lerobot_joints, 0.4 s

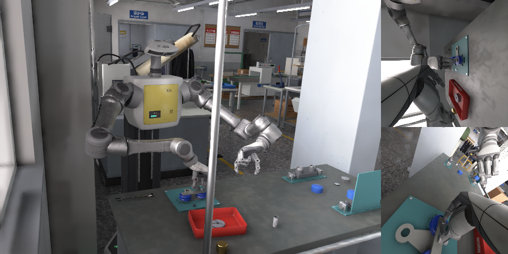R joints 54 46 -70 115 58 -51 12, 568 -41 49, 0 -2 -100, 37 93 -2, 5, tips 17 36 122, 18 66 124, 7 47 77, -11 44 69. L joints 43 38 -25 93 99 -71 -109, 698 102 153, 56 -53 -64, 66 75 -4, 43, tips 12 -10 134, 16 -91 135, 7 -47 80, -11 -43 71. Torso joints 774. Camera 1575 -856 678, -78 57 -25, 58 81 4
{"right_j1.pos": 54.1, "right_j2.pos": 46.0, "right_j3.pos": -69.6, "right_j4.pos": 115.3, "right_j5.pos": 58.1, "right_j6.pos": -51.4, "right_j7.pos": 12.0, "right_grip.pos": 4, "right_thumb_x.pos": 17.3, "right_thumb_y.pos": 35.9, "right_thumb_z.pos": 122.1, "right_index_x.pos": 18.4, "right_index_y.pos": 66.3, "right_index_z.pos": 123.7, "right_middle_x.pos": 7.1, "right_middle_y.pos": 47.0, "right_middle_z.pos": 77.4, "right_ring_x.pos": -10.6, "right_ring_y.pos": 43.9, "right_ring_z.pos": 68.8, "left_j1.pos": 43.2, "left_j2.pos": 37.6, "left_j3.pos": -24.7, "left_j4.pos": 93.0, "left_j5.pos": 99.2, "left_j6.pos": -71.3, "left_j7.pos": -108.8, "left_grip.pos": 42, "left_thumb_x.pos": 11.9, "left_thumb_y.pos": -9.9, "left_thumb_z.pos": 133.9, "left_index_x.pos": 16.4, "left_index_y.pos": -91.4, "left_index_z.pos": 135.4, "left_middle_x.pos": 6.9, "left_middle_y.pos": -47.2, "left_middle_z.pos": 80.1, "left_ring_x.pos": -10.7, "left_ring_y.pos": -43.1, "left_ring_z.pos": 70.9, "t1.pos": 773.8}

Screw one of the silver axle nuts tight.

{"right_j1.pos": 63.3, "right_j2.pos": 44.1, "right_j3.pos": -71.5, "right_j4.pos": 103.2, "right_j5.pos": 96.6, "right_j6.pos": -54.3, "right_j7.pos": -40.5, "right_grip.pos": 4, "right_thumb_x.pos": 17.7, "right_thumb_y.pos": 36.5, "right_thumb_z.pos": 122.1, "right_index_x.pos": 18.7, "right_index_y.pos": 66.0, "right_index_z.pos": 123.6, "right_middle_x.pos": 7.1, "right_middle_y.pos": 46.8, "right_middle_z.pos": 79.3, "right_ring_x.pos": -10.6, "right_ring_y.pos": 43.6, "right_ring_z.pos": 71.4, "left_j1.pos": 43.2, "left_j2.pos": 37.6, "left_j3.pos": -24.7, "left_j4.pos": 93.1, "left_j5.pos": 99.2, "left_j6.pos": -71.3, "left_j7.pos": -108.7, "left_grip.pos": 42, "left_thumb_x.pos": 12.1, "left_thumb_y.pos": -9.2, "left_thumb_z.pos": 133.5, "left_index_x.pos": 16.4, "left_index_y.pos": -91.9, "left_index_z.pos": 135.3, "left_middle_x.pos": 6.9, "left_middle_y.pos": -47.2, "left_middle_z.pos": 80.2, "left_ring_x.pos": -10.6, "left_ring_y.pos": -43.3, "left_ring_z.pos": 70.6, "t1.pos": 773.8}
